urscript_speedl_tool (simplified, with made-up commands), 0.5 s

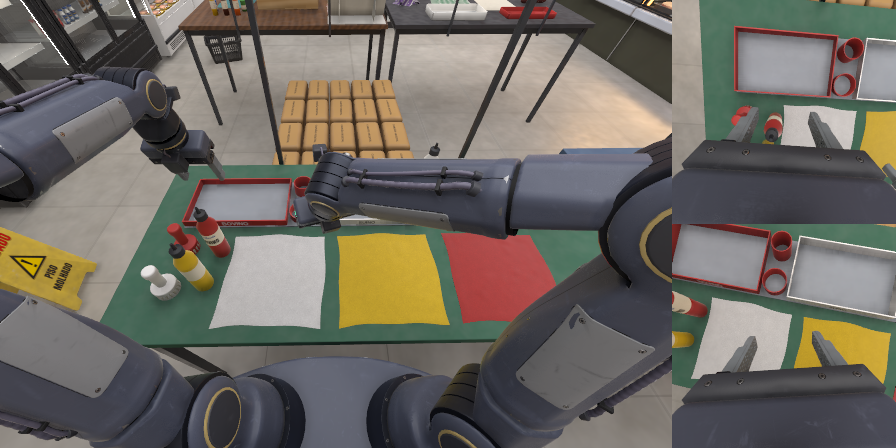R -32 457 373, -14 88 45, 95 0 30, 80. L -300 410 461, 0 96 29, 100 0 0, 72. Base. Head 0 52. Camera 648, 0 79 61, 100 0 0

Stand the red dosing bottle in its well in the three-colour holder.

right: speedl(in_tool([-0.001, -0.003, 0.001, 0.00, 0.00, 0.00]), a=5)
right: rq_move(71)
left: speedl(in_tool([0.000, -0.003, 0.001, 0.00, 0.00, 0.00]), a=5)
left: rq_move(88)
set_base([0.001, 0.275, -0.005])
set_head([0.00, 0.00])
